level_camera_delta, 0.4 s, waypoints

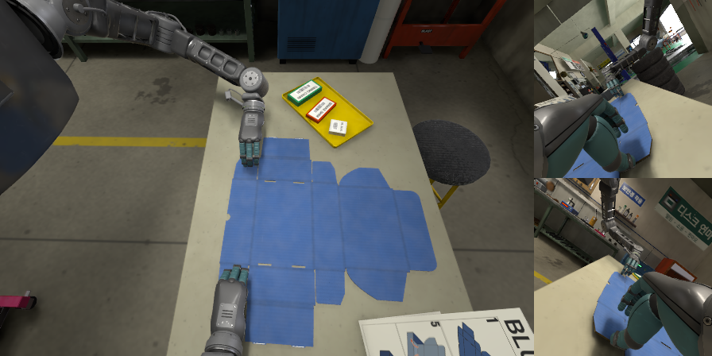R -91 632 74, 4 91 42, 7 -42 90, 36, tips 13 19 125, 21 69 126, 4 69 125, -12 70 122. L -69 634 432, -2 91 -41, 5 42 91, 36, tips 13 -18 125, 21 -69 126, 4 -69 125, -12 -70 122. Base. Camera 667, -2 87 50, 100 2 0

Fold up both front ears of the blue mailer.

R500494504501500500483t503518496i500500500m500501500r500500500 L500494496498501500485t502482497i500500500m500500501r500500500 B500500500
